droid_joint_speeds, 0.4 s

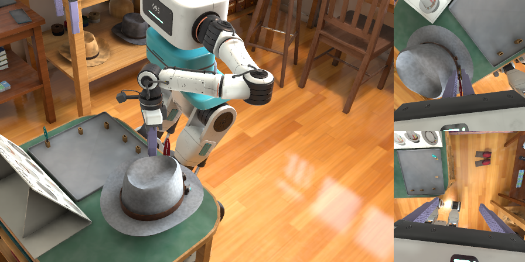R joints 131 33 -103 96 -56 97 -119, 417 -143 356, 0 0 -100, 0 -100 0, 128. L joints 108 76 -108 122 84 -92 23, 381 385 150, 6 17 -98, -36 -92 -18, 13. Torso joints 319. Base. Camera 909 1291 1164, -46 -60 -66, -83 56 7

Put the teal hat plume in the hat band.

[0.00, 0.00, 0.00, 0.00, 0.00, 0.00, 0.00, 0.00, 0.09, -0.02, 0.10, 0.01, 0.12, -0.15, 0.01, 0.89, 0.000, 0.000, 0.000, 0.000]
